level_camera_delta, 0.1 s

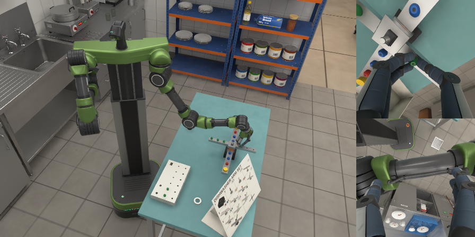R -469 932 1252, 0 100 0, 16 0 -99, 126, tips 0 -75 146, 12 74 147, -12 74 147. L 488 1468 1339, -10 99 -4, 94 11 33, 3, tips 0 10 143, 12 -10 146, -12 -11 146. Base. Camera 2451, 2 68 74, 100 -3 0

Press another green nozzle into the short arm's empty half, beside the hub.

R500500500 L500499500500500500497t500499500i500501500m500501500 B500500500
